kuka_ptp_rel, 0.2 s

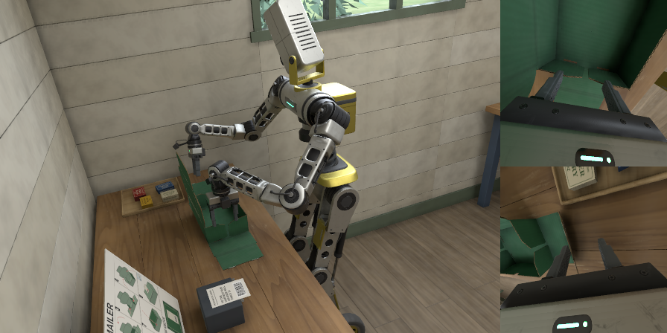R joints 27 29 -9 85 50 -99 5, 488 -285 93, 12 32 -94, 10 -95 -31, 53. L joints 42 27 -52 96 48 -101 -35, 445 135 88, 4 -1 -100, -99 -10 -4, 74. Torso joints 463. Base. Camera 585 1304 892, -19 -87 -45, -96 27 -10

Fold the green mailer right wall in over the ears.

R: PTP_REL {A1 -0.63, A2 -0.52, A3 -0.16, A4 -5.88, A5 0.00, A6 4.41, A7 -4.26}
L: GRIP(76.4)
